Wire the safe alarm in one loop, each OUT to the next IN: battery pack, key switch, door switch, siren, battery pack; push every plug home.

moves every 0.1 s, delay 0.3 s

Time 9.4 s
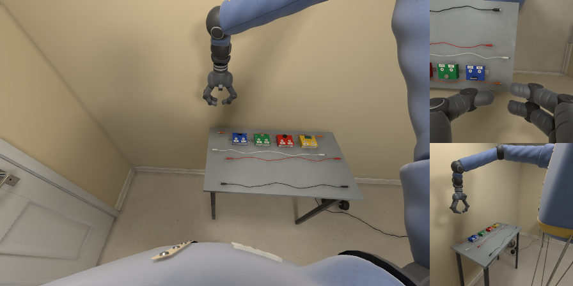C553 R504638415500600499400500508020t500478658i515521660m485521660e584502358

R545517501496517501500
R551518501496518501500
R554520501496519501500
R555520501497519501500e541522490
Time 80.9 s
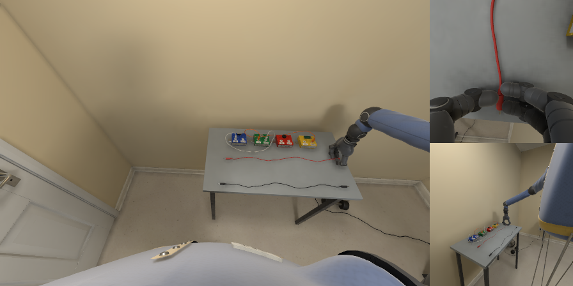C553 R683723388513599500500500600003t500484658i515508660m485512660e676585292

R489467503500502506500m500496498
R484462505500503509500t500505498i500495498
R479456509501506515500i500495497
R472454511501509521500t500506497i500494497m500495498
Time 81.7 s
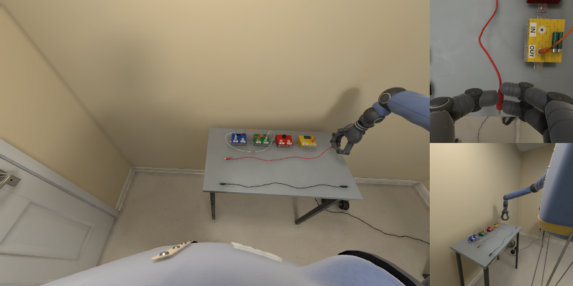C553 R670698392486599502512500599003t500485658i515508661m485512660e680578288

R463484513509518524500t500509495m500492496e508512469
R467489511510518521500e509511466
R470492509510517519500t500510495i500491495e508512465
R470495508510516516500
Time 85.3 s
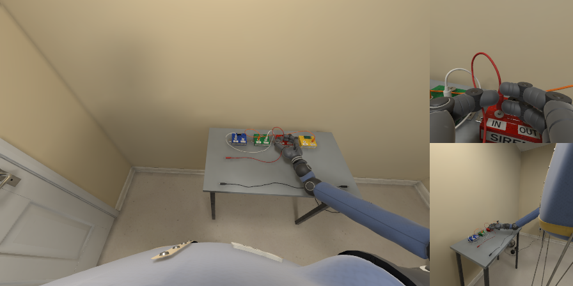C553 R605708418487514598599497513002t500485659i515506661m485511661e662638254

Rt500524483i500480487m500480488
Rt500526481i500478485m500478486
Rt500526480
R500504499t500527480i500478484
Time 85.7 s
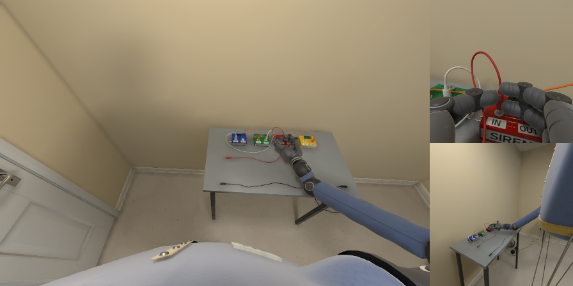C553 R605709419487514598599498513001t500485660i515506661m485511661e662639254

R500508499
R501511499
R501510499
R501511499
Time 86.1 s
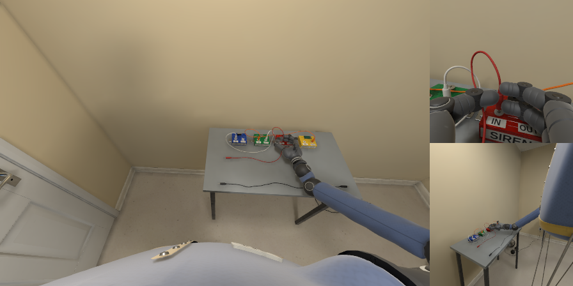C553 R605710419487514598599498513001t500485660i515506661m485511661e662639254

R501511499
hold
R501512499
hold
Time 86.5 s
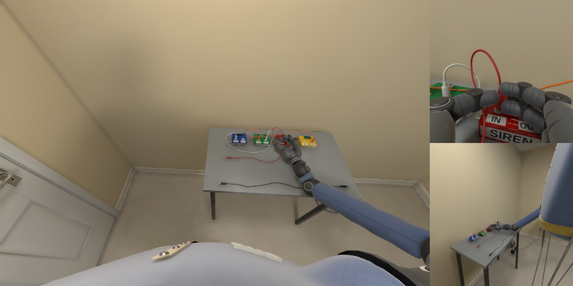C553 R606711420487513598599498513001t500485660i515506661m485511660e661640255

hold
hold
R500500500
Ri500478485
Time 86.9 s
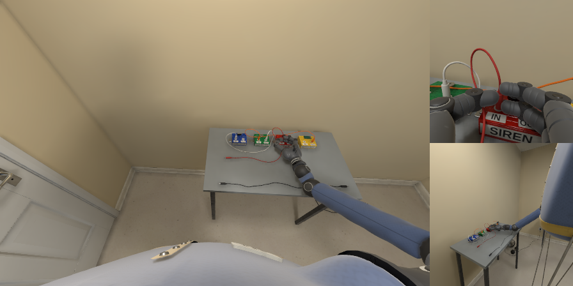C553 R606711419487513598599498513001t500485660i515506661m485510661e661641255

Rt500520485i500486489m500485490
Rt500505495i500502496m500499496
Rt500494500i500513499m500509499
Rt500492500i500515500m500511500
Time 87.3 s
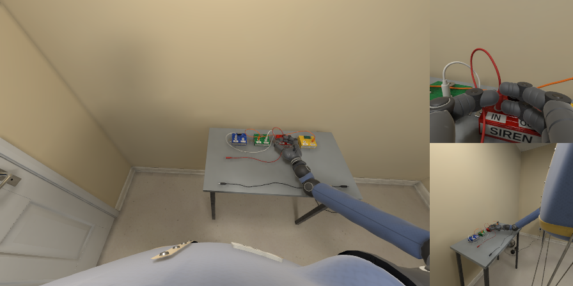C553 R606711419487513598599498513001t500485660i515506661m485510661e661640254

Rt500491501i500513501m500511502
Rt500496499i500505500m500508501
Rt500500499
Ri500499500
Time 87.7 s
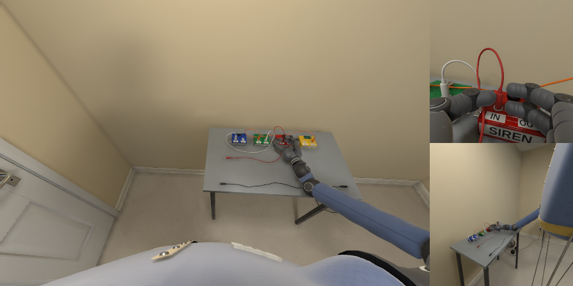C553 R606712419487514598599498513017t500479659i515519660m485518659e661640254

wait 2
Rm500500501
Rm500499500
R499498498
R500497494m500498500
R501495488500499500500
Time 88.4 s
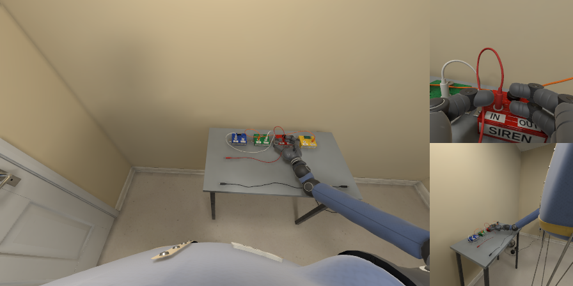C553 R606712419487514598599497513022t500478658i515521660m485524660e661640254

R502490481499495500500m500498500
R502484476498490499500
R502478475497483499500
R501473477495475498500e538442498
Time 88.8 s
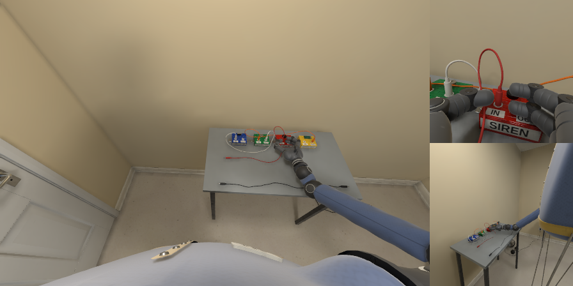C553 R606711415486514598599497514021t500478658i515521660m485522660e662639252

R499470482493469497500e536437507
R497471488492467496500
R495475492492470495500
R495479495493473494500
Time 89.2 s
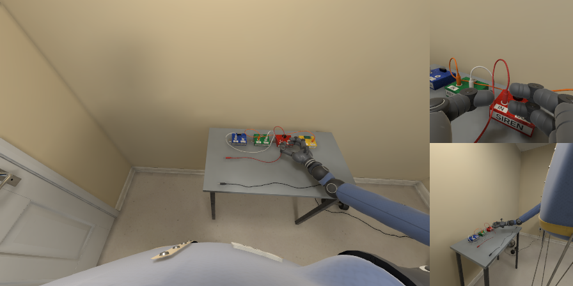C553 R606702405461520590591497541021t500478658i515521660m485521660e675622248

R493482497494475494500
R493484499494477494500
R492486500494480493500
R491486501495481493500
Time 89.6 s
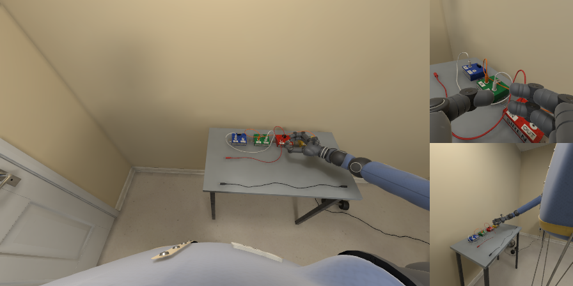C553 R604693401431532564567496574021t500478658i515521660m485521660e683602254

R490487501495481492500
R489489502496481491500
R489489502497481491500
R488490502497481491500
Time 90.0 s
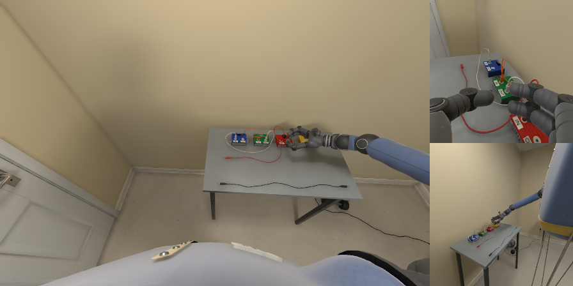C553 R599688401419545537540497591021t500478658i515521660m485521660e683595268

R486490503497480490500
R485490504498480489500
R484490504498479489500
R482491503499477488500
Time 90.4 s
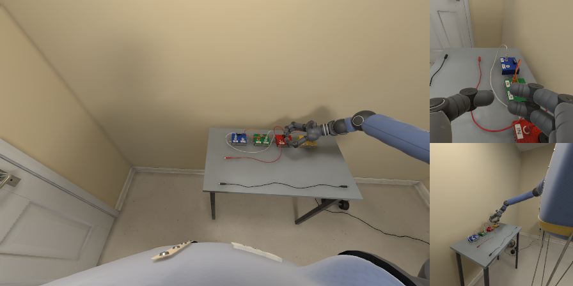C553 R596686401418554517518497598021t500478658i515521660m485521660e679591281

R479491503501475486500e466473566
R476491504502472485500e459467567
R473491504504469483500
R469491503506465482500
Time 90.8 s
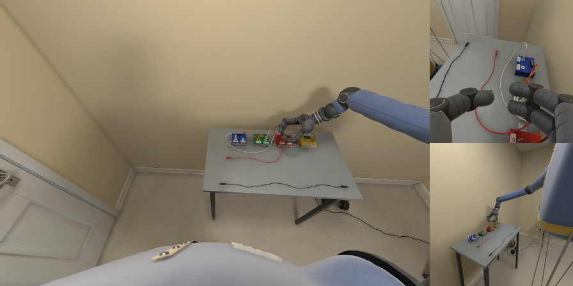C553 R589683401426567492487498599021t500478658i515521660m485521660e670584302

R466492502508463483500
R465495501510462485500
R465497499512461487500
R465497497513461489500
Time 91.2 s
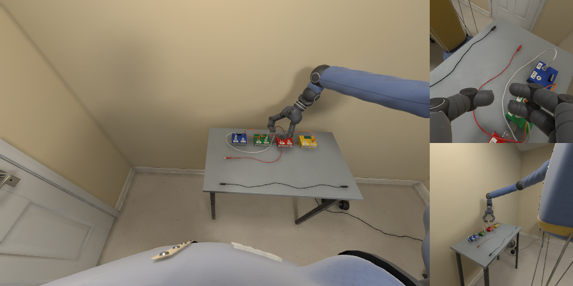C553 R577681402457584468438498579021t500478658i515521660m485521660e649567332

R464499495513460492500
R463500494514459495500
R464502493513459498500
R464503491513458500500
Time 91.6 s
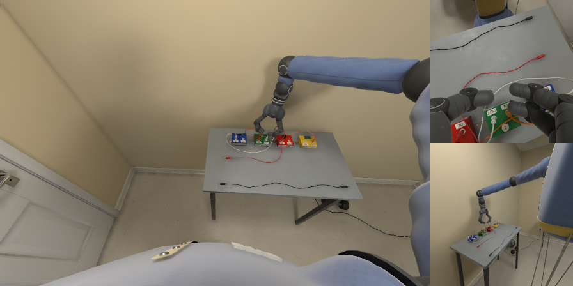C553 R566681401486594468408499539021t500478658i515521660m485521660e636560343

R464506489512457501500
R464506488511457503500e488493507
R464509488509457505500
R465512487508457507500
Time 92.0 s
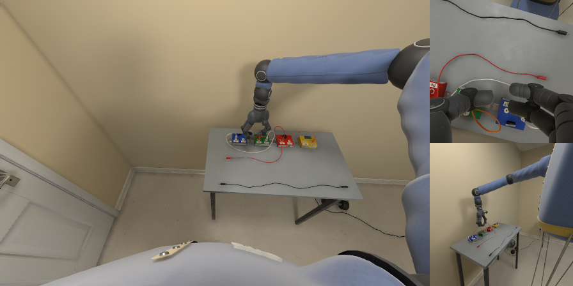C553 R551683398503599485403500477021t500478658i515521660m485521660e627554350

R465518486506456508500e496507502
R466522487505456508500e494510503
R468530488504459508500e493516503
R471537488502463507500
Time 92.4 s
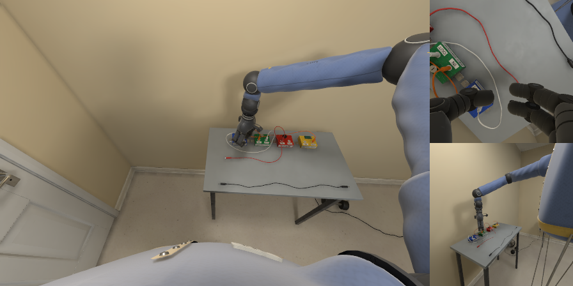C553 R536688394501600499437500422021t500478658i515521660m485521660e622553353

R479538491501473506500
R487536494500484504500
R495528497500492502500
R497519498
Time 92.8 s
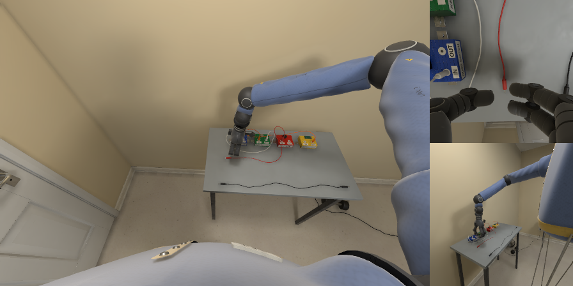C553 R523702389491600501490500400021t500478658i515521660m485521660e617558355

R499509499
hold
R499499499
hold
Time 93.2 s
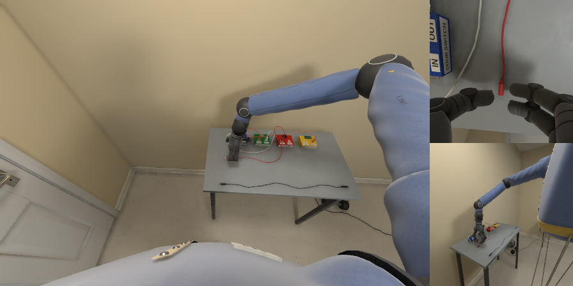C553 R521714388488599499501499400021t500478658i515521660m485521660e614567355

hold
hold
R499504499
R499510499501499500500
R499514499
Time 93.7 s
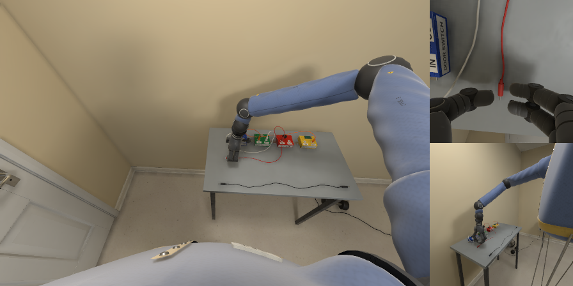C553 R521714388488599499501500400021t500478658i515521660m485521660e614567355

R499514500e496509500
R499514500e496509500
R499511499e498510499
R500508499e500506499
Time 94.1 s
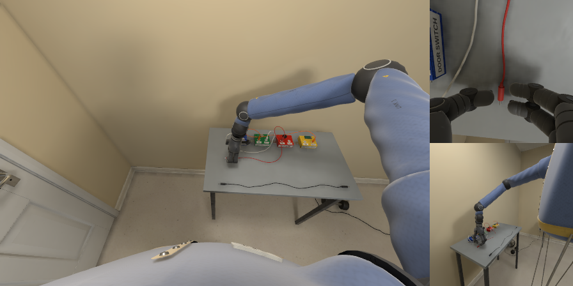C553 R521719388488599500502500400021t500478658i515521660m485521660e614570355

R499504499
R499502499
hold
hold
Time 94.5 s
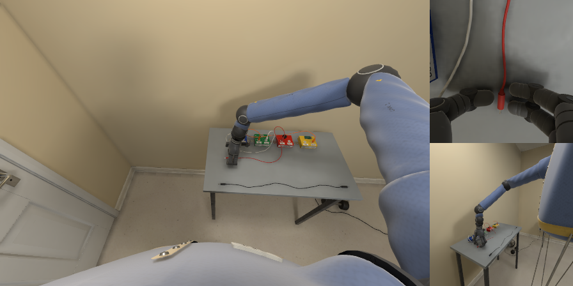C553 R521724388488599500502500400021t500478658i515521660m485521660e612573355

hold
Rt500504500i500496501m500495500
hold
Rt500504500i500496501m500495500
Rt500503500i500495500m500495500
Rt500503500i500495500m500495500
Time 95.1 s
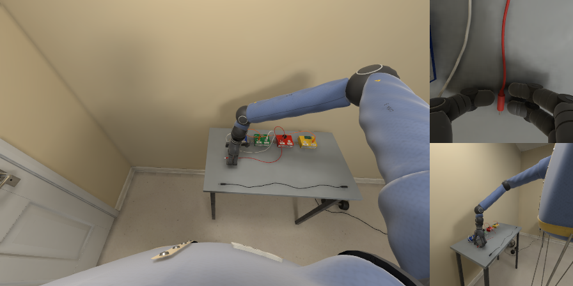C553 R521724388488599500502500400017t500480658i515519660m485519660e612574356

Rt500503500i500495500m500495500
Rt500504500i500496501m500495500
Rt500499500i500496501m500500499
Ri500495500m500501499
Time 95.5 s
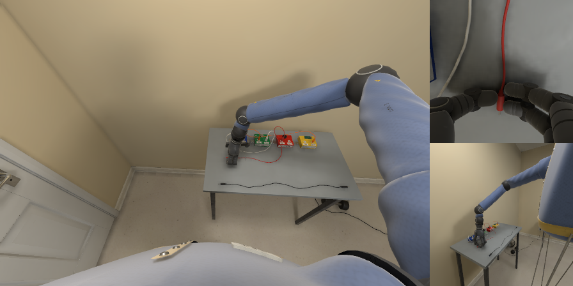C553 R521724388488599500502500400006t500484659i515512659m485512660e612574356

Ri500495500
Ri500495500
Ri500495500
Rt500502499i500499500
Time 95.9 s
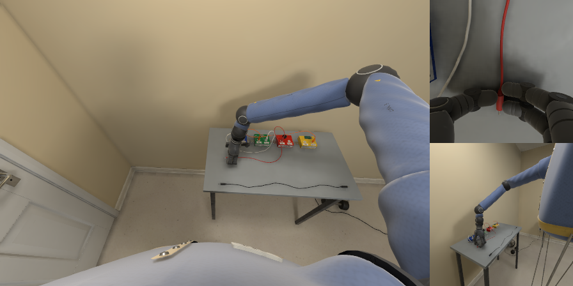C553 R521724388488599500502500400006t500483659i515509660m485512660e612574356

Rt500505498i500499499m500498499
Rm500497499
Ri500498499
hold
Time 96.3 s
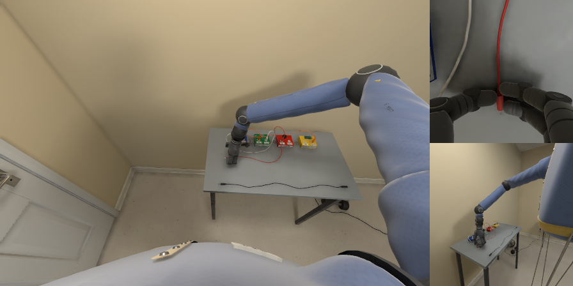C553 R521724388488599500502500400005t500482659i515506660m485513660e612574356

hold
R500495499t500505498i500497498m500496498
R500490499500501500500t500504499i500498499m500497499
R502482501500505500500t500504498i500497498
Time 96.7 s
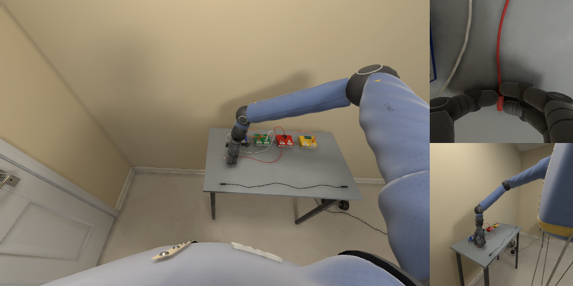C553 R521724388488599500502500400004t500483659i515507660m485513660e612574356

R504475502500509500500t500504498i500496498m500497499
R506468505500518499500t500505498m500496498
R506465507499528498500t500505497i500496498e508487498
R506464510499537497500t500506497i500495498m500495498
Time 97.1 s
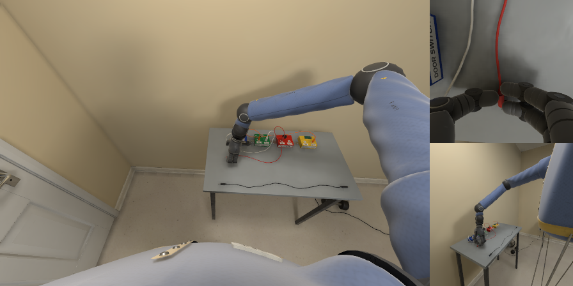C553 R522719389488599501497500400003t500484659i515507660m485512660e614572355

R505467512498543497500t500505498
R504472511497546497500t500504498i500496498m500497499e499496501
R504475512497546497500t500505497i500495498m500497499
R503478512496547497500t500505497m500497499
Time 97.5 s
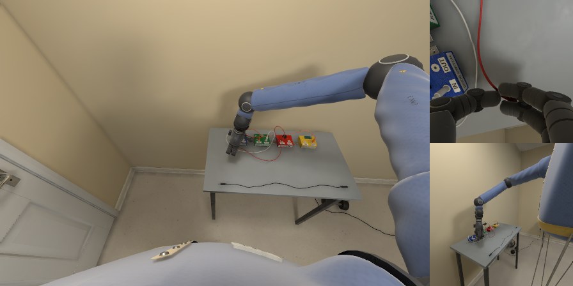C553 R525704393492600505453500412000t500488657i515504659m485508658e619566354

R503481511496547498500t500504498i500496499m500499500
R503482510496547498500t500502500i500497500m500501502e495504502
R503483510496547499500t500502499e497503501
R502485510495547500500m500501501e495496503
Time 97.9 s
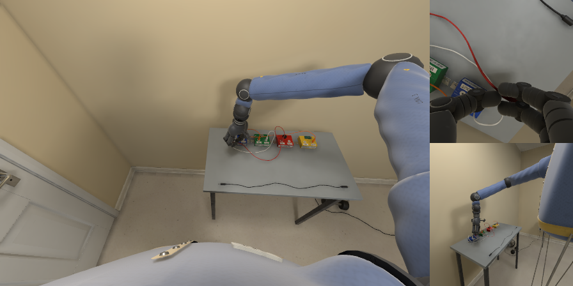C553 R527694398498600502404499471000t500489658i515504659m485505657e618566354

R503487510494546501500e498491502
R502487511493546503500t500504498i500496498m500499499e501487501
R504489510493545505500e511494495
R505490509493541507500t500503498i500497499e519507489
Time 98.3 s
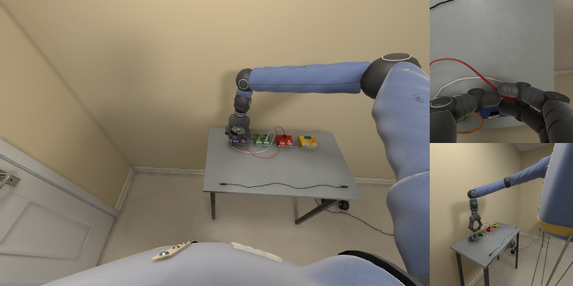C553 R529687403498600496408500539000t500488659i515504660m485506659e617564355

R506492508493539509500e527523482
R507493509493538513500e536532474
R508495509494537517500e544535466
R510494509496536520500e550534458
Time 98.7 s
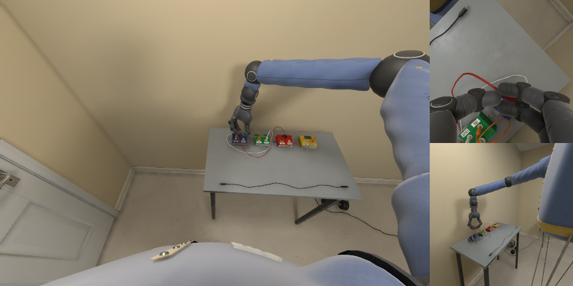C553 R531684407483598490449500586000t500488659i515504660m485505658e624566350

R510496509498534522500e552536450
R509498507501532524500e552541442
R509499506504530524500e549541437
R509501505507528523500e542538438
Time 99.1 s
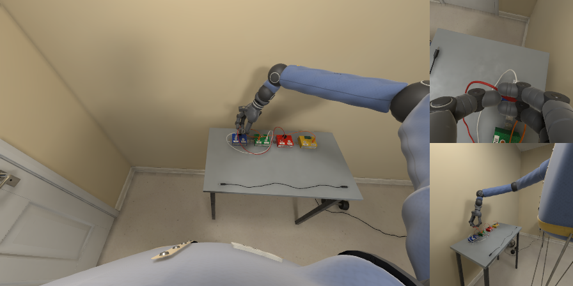C553 R533682411458591497494500600000t500488659i515504660m485505658e639575339

R508502505509526521500
R506503504510525519500
R506504503512525518500
R505505502513525517500
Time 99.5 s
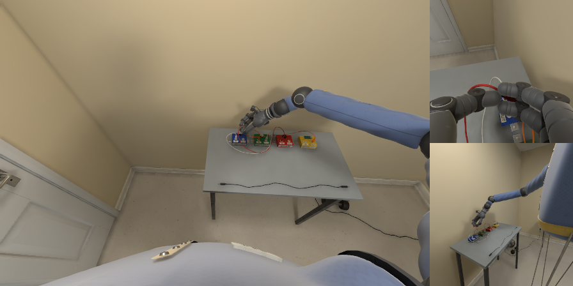C553 R537682416436573525537501593000t500488659i515504660m485505658e658591316

R505507501514525515500
R504509501514526512500e496543464
R503512501515526511500e486548471
R502516501516526510500e474557475
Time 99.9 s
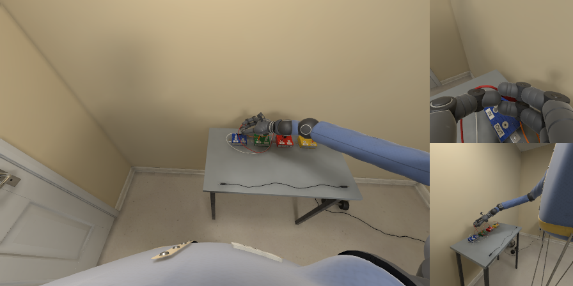C553 R540684419437548562570501571000t500488659i515504660m485505658e666610291

R503522500515525507500e465562479
R502528499513523505500e459560485
R501529499510517503500e461549490
R499524498506510501500e471533494
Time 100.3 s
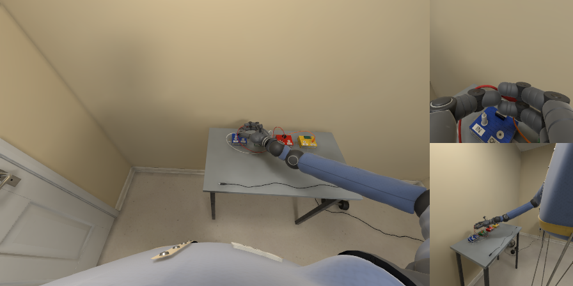C553 R542689421456528585589501546000t500488659i515504660m485505658e662625283

R498516498503505500500e483519497
R498508498e491509500
R498501499501501500500e496504501
hold
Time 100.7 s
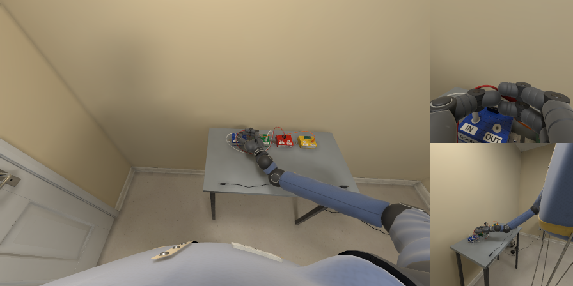C553 R544700422473516595596501527000t500488659i515504660m485505658e648644278

R498498499500501500500
hold
hold
R499499499
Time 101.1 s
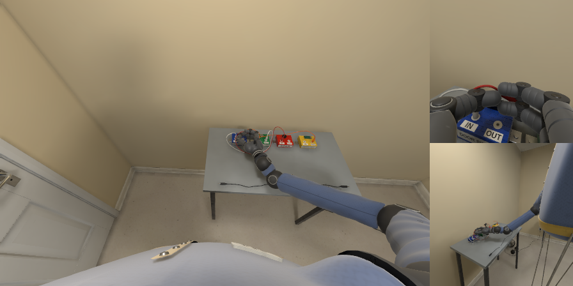C553 R544701421474515595597501526000t500488659i515504660m485505658e646646278

R499502499501500499500
R500507500503500499500
R500510500504499499500
R500510500504500499500
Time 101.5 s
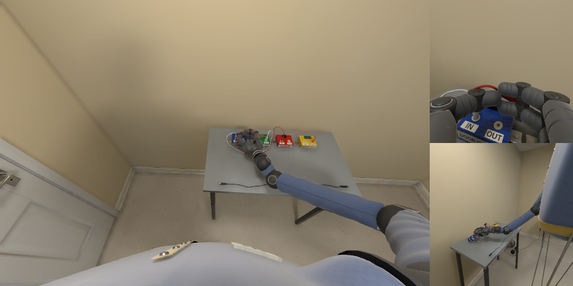C553 R544701422475515596597500526000t500488659i515504660m485505658e646647278

R499508500503500499500
R499506499
R500504499
R499504499
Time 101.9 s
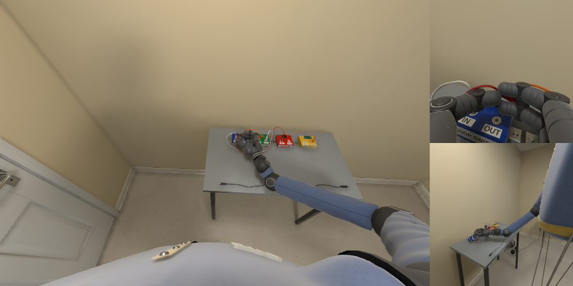C553 R544706422474511596596498526000t500488659i515504660m485505658e642650277

R499503500
R499503499e499499503
R499502498
R499500499
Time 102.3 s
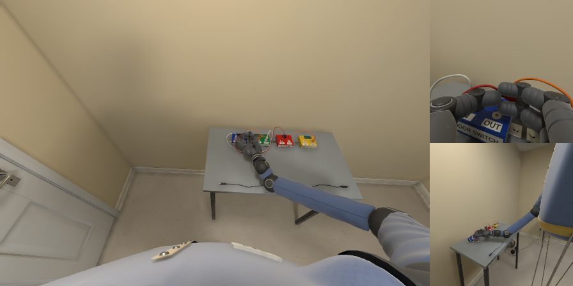C553 R544708422474510596596497526000t500488659i515504660m485505658e642651277

hold
hold
hold
R499501499
R500505498
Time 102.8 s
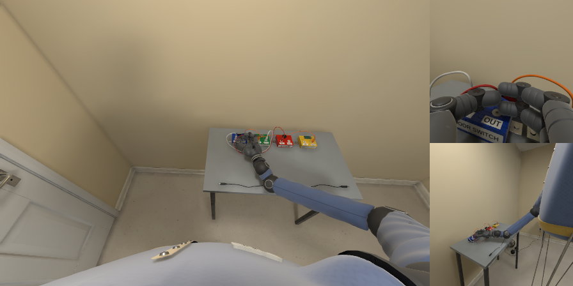C553 R544709422474510596596497526000t500488659i515504660m485505658e641651278

R500509498
R500510498
R499509498
R499511498m500501501
hold
